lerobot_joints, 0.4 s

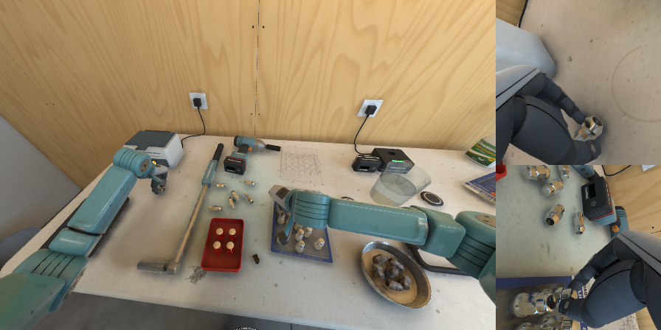R joints 75 32 -88 116 21 -74 44, 519 -75 50, 27 -25 -93, 78 63 5, 3, tips 16 35 124, 17 61 125, 7 45 62. L joints 38 33 -12 91 19 -85 5, 569 404 19, -17 25 -95, -99 -4 17, 13, tips 16 -27 124, 15 -68 125, 6 -43 74. Torso joints 215. Base. Head 6 43. Camera 190 8 534, 73 8 -68, 11 -99 0
{"right_j1.pos": 75.2, "right_j2.pos": 31.9, "right_j3.pos": -87.9, "right_j4.pos": 115.5, "right_j5.pos": 21.3, "right_j6.pos": -74.5, "right_j7.pos": 44.2, "right_grip.pos": 3, "right_thumb_x.pos": 15.9, "right_thumb_y.pos": 35.2, "right_thumb_z.pos": 124.3, "right_index_x.pos": 16.7, "right_index_y.pos": 60.6, "right_index_z.pos": 124.9, "right_middle_x.pos": 6.7, "right_middle_y.pos": 44.9, "right_middle_z.pos": 62.5, "left_j1.pos": 37.9, "left_j2.pos": 33.3, "left_j3.pos": -12.2, "left_j4.pos": 90.9, "left_j5.pos": 19.4, "left_j6.pos": -84.5, "left_j7.pos": 5.1, "left_grip.pos": 14, "left_thumb_x.pos": 15.6, "left_thumb_y.pos": -27.4, "left_thumb_z.pos": 124.2, "left_index_x.pos": 15.5, "left_index_y.pos": -67.7, "left_index_z.pos": 125.3, "left_middle_x.pos": 6.0, "left_middle_y.pos": -43.3, "left_middle_z.pos": 73.7, "t1.pos": 215.4, "forward.pos": 0.0, "left.pos": 0.0, "turn_left.pos": 0.0, "pan.pos": 6.1, "tilt.pos": 42.9}

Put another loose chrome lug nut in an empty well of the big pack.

{"right_j1.pos": 75.0, "right_j2.pos": 32.0, "right_j3.pos": -88.0, "right_j4.pos": 115.4, "right_j5.pos": 21.1, "right_j6.pos": -74.2, "right_j7.pos": 44.3, "right_grip.pos": 0, "right_thumb_x.pos": 17.7, "right_thumb_y.pos": 51.3, "right_thumb_z.pos": 118.2, "right_index_x.pos": 18.5, "right_index_y.pos": 45.8, "right_index_z.pos": 119.4, "right_middle_x.pos": 6.6, "right_middle_y.pos": 44.9, "right_middle_z.pos": 62.4, "left_j1.pos": 37.8, "left_j2.pos": 33.3, "left_j3.pos": -12.3, "left_j4.pos": 90.6, "left_j5.pos": 19.5, "left_j6.pos": -84.4, "left_j7.pos": 5.1, "left_grip.pos": 5, "left_thumb_x.pos": 15.6, "left_thumb_y.pos": -32.1, "left_thumb_z.pos": 124.2, "left_index_x.pos": 15.5, "left_index_y.pos": -60.3, "left_index_z.pos": 125.4, "left_middle_x.pos": 5.8, "left_middle_y.pos": -43.7, "left_middle_z.pos": 73.7, "t1.pos": 215.2, "forward.pos": 0.0, "left.pos": -0.2, "turn_left.pos": 0.0, "pan.pos": 6.1, "tilt.pos": 42.9}
